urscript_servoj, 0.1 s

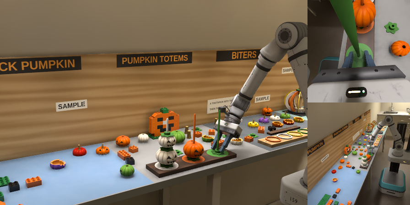R joints 88 22 127 54 50 -139, 211 -388 838, 62 8 -78, 13 -99 0, 35. Torso joints 385. Base. Camera 1152 578 1334, -52 -82 -22, -84 54 1
servoj([1.5375, 0.3824, 2.2225, 0.9408, 0.8701, -2.4203])
rq_move(175)
set_torso([0.385])
set_base([0.000, 0.000, 0.0000])

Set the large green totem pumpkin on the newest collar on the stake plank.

servoj([1.5372, 0.3813, 2.2221, 0.9398, 0.8706, -2.4184])
